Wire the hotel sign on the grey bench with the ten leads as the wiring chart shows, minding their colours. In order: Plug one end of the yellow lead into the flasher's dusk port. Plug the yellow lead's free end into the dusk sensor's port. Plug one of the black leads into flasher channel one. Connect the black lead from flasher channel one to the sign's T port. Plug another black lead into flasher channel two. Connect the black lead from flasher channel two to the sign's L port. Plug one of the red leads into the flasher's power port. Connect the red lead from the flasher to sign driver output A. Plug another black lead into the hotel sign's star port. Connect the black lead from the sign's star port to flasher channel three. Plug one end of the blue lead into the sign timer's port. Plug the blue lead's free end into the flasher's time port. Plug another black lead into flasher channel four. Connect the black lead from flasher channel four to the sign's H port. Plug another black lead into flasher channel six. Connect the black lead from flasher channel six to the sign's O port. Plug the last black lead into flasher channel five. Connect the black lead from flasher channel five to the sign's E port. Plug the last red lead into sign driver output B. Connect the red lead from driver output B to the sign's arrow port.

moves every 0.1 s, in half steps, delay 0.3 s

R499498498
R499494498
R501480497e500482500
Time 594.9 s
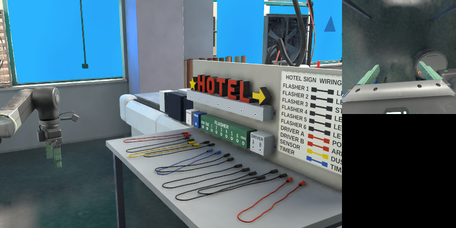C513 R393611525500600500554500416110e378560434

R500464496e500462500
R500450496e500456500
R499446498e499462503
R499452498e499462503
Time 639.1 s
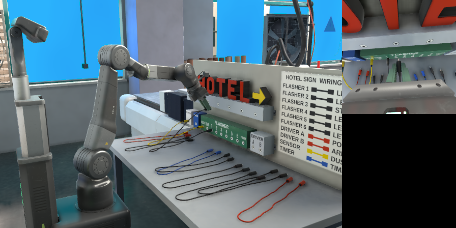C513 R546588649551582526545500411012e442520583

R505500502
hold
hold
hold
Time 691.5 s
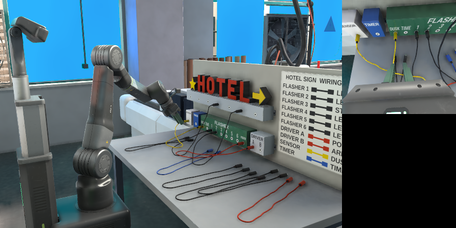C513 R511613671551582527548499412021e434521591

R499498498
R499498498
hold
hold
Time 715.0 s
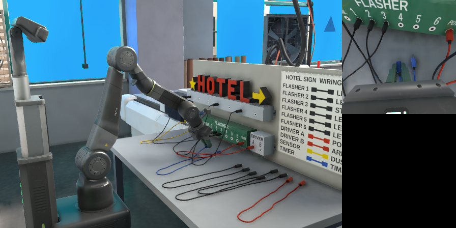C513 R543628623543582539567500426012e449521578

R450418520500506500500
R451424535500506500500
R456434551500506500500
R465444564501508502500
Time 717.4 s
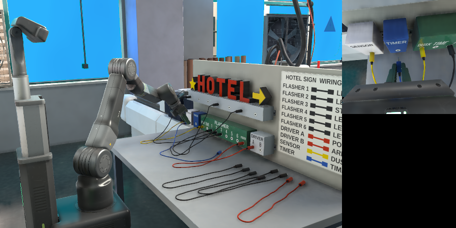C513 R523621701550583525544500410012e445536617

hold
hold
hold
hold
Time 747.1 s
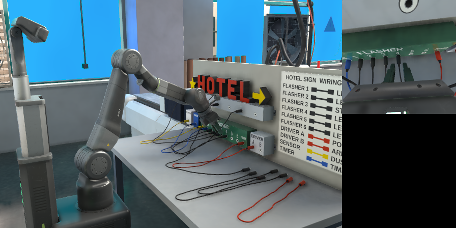C513 R556615634552581525543500410021e454525586

R454444442
R469460433
R490480420
R510496411
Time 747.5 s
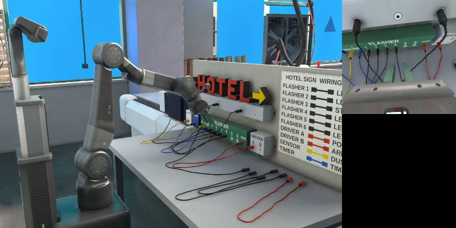C513 R543600624552581525543500410021e437518574

R521510403
R528518399498500501500
R534524401
R538530405
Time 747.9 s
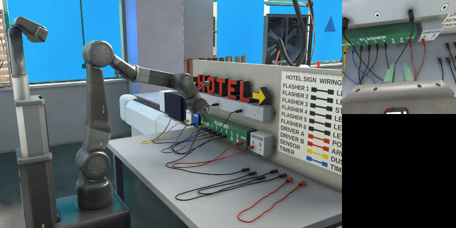C513 R543596606552581526543501410021e429516566

R545536411
R548542416
R547550419
R544556422
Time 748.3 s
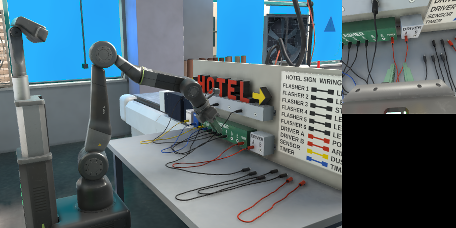C513 R551602584552582525544500410021e434517564

R541562433500500500500
R536562442
R529556459
R523544473
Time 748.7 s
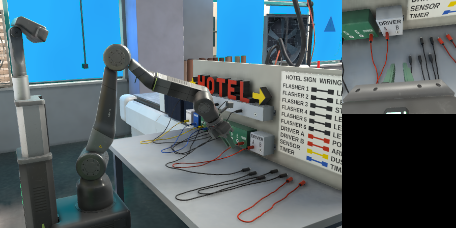C513 R561614567552582525544500410021e449520562

R514530488
R509518500
R504506505
R501502502
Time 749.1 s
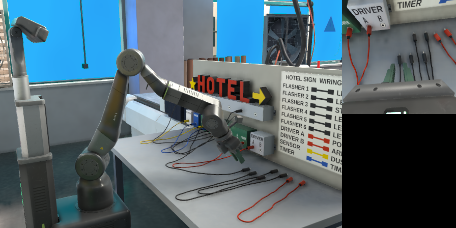C513 R568626558551582526544501410021e462524559

hold
R498498501
hold
hold
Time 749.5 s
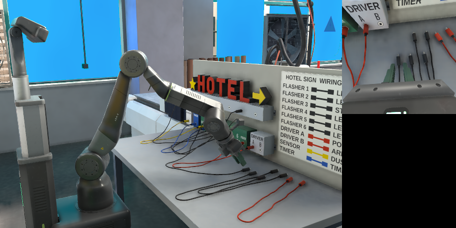C513 R569628559552582525544500410021e464526559

hold
hold
R496498502
R497498504
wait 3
R505508502
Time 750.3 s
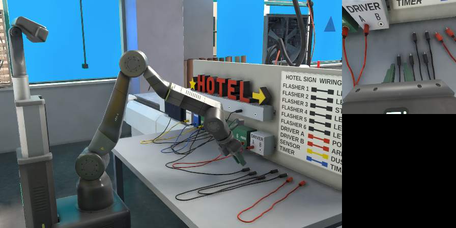C513 R569628559552582525544500410021e464526559

R512520505
R516528510
R519530511
R515524508
R509516505
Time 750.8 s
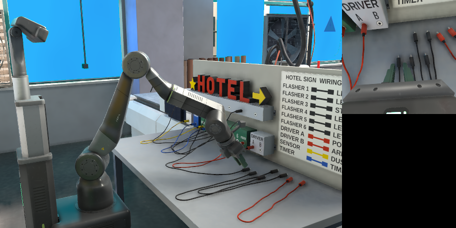C513 R571631560552582525544500410021e467527560

hold
hold
R496498502499500498479
hold
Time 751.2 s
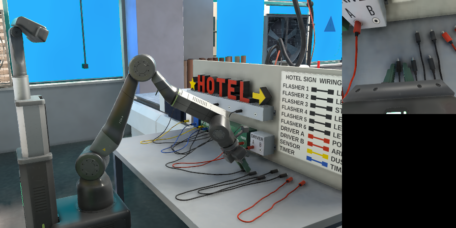C513 R575636562551582525544500410021e472530560

R498498501
hold
hold
hold
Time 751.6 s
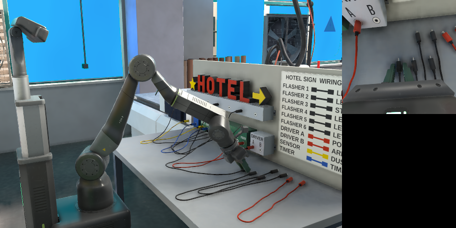C513 R574636562552582525544500410014e472530561

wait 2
R496488500
R493474499
R488456503
R483442511
R475428521
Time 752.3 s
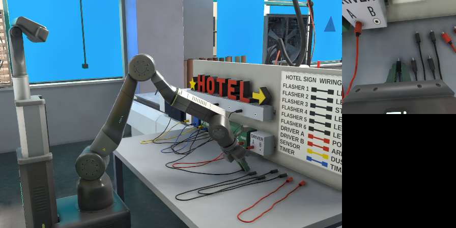C513 R574635562552582525544500410012e472529561

R465420533
R457418544
R450420553
R445422556
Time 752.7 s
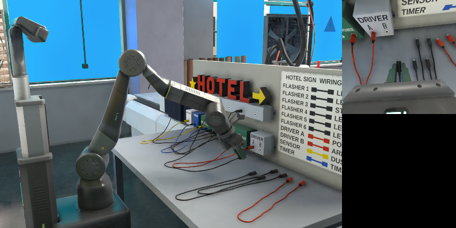C513 R570621565552582525544500410012e463525561

R443426557501498502500
R445432560
R448438566
R453448577
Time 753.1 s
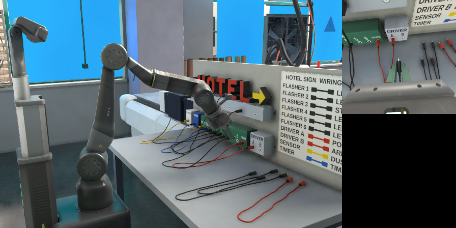C513 R559604576552582525544500410012e445519564

R459458585
R463470592
R466478599
R468482603
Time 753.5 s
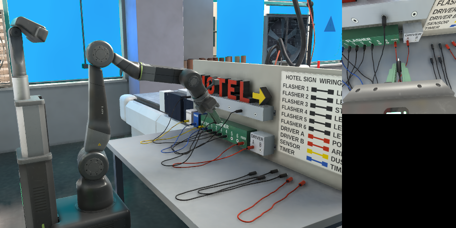C513 R548591592552582525544500410012e431516564

R467484601
R465484602
R465484602
R467484601
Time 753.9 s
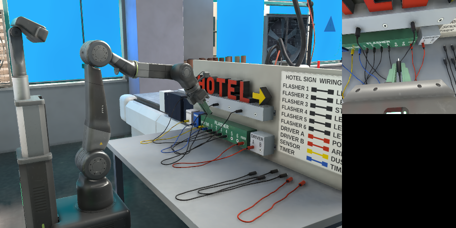C513 R541586614551582525544500410012e427516565

R467486601
R470486602
R472490603
R475494604
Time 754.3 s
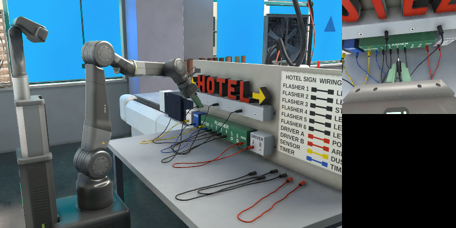C513 R533583637551582525544500410012e429516570

R480498604
R485502605
R489508604
R492508597
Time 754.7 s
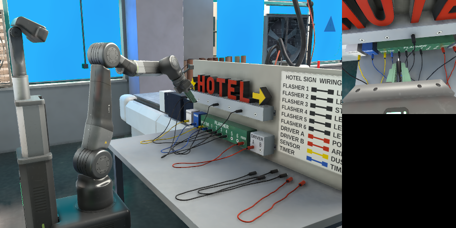C513 R527581660551582525544500410012e433518579

R497508589
R506510571
R509510551
R510506529
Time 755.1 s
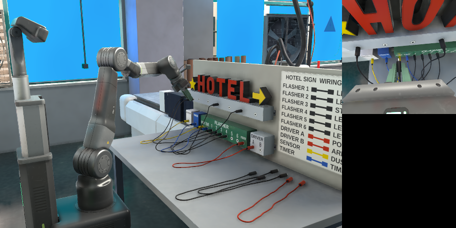C513 R525583683551582525544500410012e438523595

R507502510
R504498500
R502498499500498500500
hold
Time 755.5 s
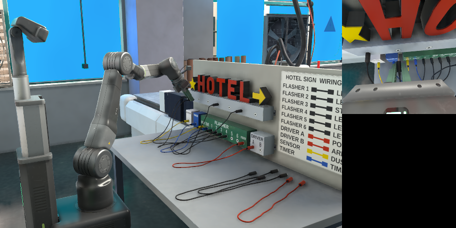C513 R527585693551582525544500410012e442528605

hold
hold
hold
hold
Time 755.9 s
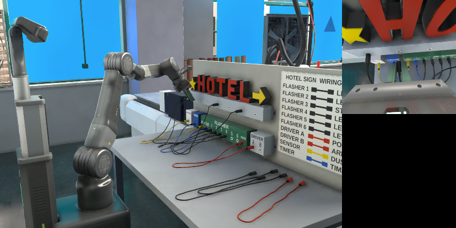C513 R528585694551582526545500411012e442529606

R499498494
R501498493
hold
R498498496
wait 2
R504498500
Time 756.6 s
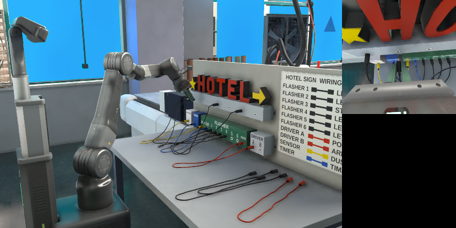C513 R528585693551582526545500411012e442528605

R510498502
R516500505
R520498508502502499500
R522498509
R521498507501500497500
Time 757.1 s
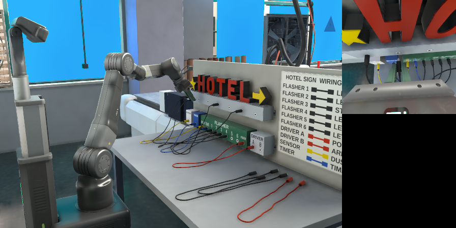C513 R529586694551582526545500411012e443529606

R520496508
R522496509
R522496509503500496500
R521496507
